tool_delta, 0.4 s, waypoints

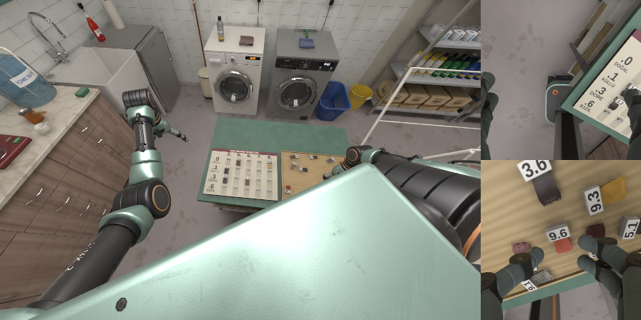R 464 770 293, -5 98 -19, 88 -5 -46, 34, tips 0 -26 146, 12 25 147, -12 24 147. L -315 578 408, 0 100 0, 91 0 41, 126, tips 0 75 145, 12 -74 147, -12 -74 147. Base. Head -24 60. Camera 830, 0 87 50, 100 0 0

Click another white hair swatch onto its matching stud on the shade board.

R504499534500500501501t500500500i500500500m500500500 L500500500 B500500500
